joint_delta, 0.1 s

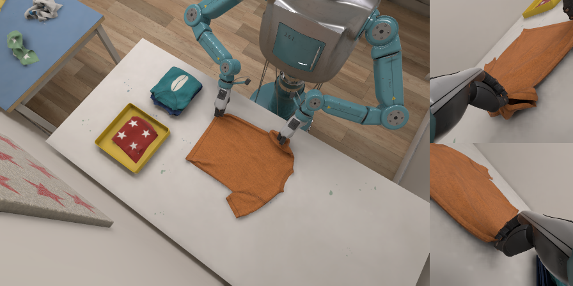R joints 50 46 -74 119 15 -70 68, 465 -157 31, 8 1 -100, 99 14 8, 0, tips 16 43 122, 21 57 125, 4 56 124. L joints 48 45 -71 127 13 -79 70, 438 141 58, 9 -1 -100, -99 12 -9, 0, tips 17 -45 122, 21 -57 125, 4 -53 124. Torso joints 309. Base. Camera 935 183 1196, -26 -23 -94, -56 83 -5

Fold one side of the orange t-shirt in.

R510498505495513499492500t501512495i500490495m500496498 L534495503483535502491500t501489495i499512495m500502499 B500500500
